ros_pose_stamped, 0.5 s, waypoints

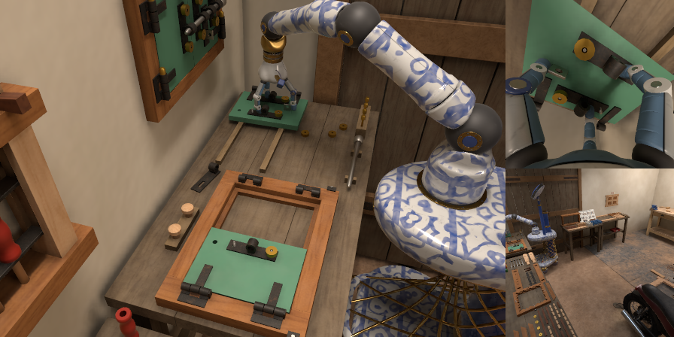R 586 -263 851, 1 0 -100, 100 1 1, 102, tips 0 -71 148, 46 26 147, -46 26 146. Base. Camera 275 882 1557, 24 -73 -64, -95 -30 -1
pose: {position: {x: 0.5859, y: -0.2629, z: 0.8509}, orientation: {x: 0.703, y: 0.711, z: 0.002, w: 0.004}}
gripper: {position: 0.1019}
thumb: {thumb_x: 0.0000, thumb_y: -0.0707, thumb_z: 0.1478}
index: {index_x: 0.0463, index_y: 0.0262, index_z: 0.1468}
middle: {middle_x: -0.0459, middle_y: 0.0263, middle_z: 0.1465}
base: {forward: 0.0000, left: 0.0000, turn_left: 0.000}

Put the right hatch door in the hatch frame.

pose: {position: {x: 0.5859, y: -0.2629, z: 0.8510}, orientation: {x: 0.701, y: 0.713, z: -0.001, w: 0.003}}
gripper: {position: 0.0843}
thumb: {thumb_x: 0.0000, thumb_y: -0.0420, thumb_z: 0.1465}
index: {index_x: 0.0434, index_y: 0.0236, index_z: 0.1462}
middle: {middle_x: -0.0446, middle_y: 0.0247, middle_z: 0.1470}
base: {forward: -0.0001, left: 0.0000, turn_left: 0.000}
